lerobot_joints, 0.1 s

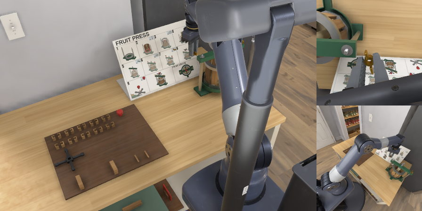R joints 17 55 40 0 85 -37, 645 -186 252, -1 -1 -100, -33 94 0, 17. Torso joints 547. Base. Camera -342 485 1041, 66 -32 -68, -47 -88 -4
{"j1.pos": 17.5, "j2.pos": 54.9, "j3.pos": 40.0, "j4.pos": -0.5, "j5.pos": 85.2, "j6.pos": -36.8, "grip.pos": 15, "t1.pos": 546.5, "forward.pos": 0.0, "left.pos": 0.0, "turn_left.pos": 0.0}

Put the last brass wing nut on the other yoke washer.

{"j1.pos": 20.6, "j2.pos": 59.0, "j3.pos": 30.7, "j4.pos": -0.3, "j5.pos": 90.1, "j6.pos": -35.9, "grip.pos": 7, "t1.pos": 546.5, "forward.pos": 0.0, "left.pos": 0.0, "turn_left.pos": 0.0}
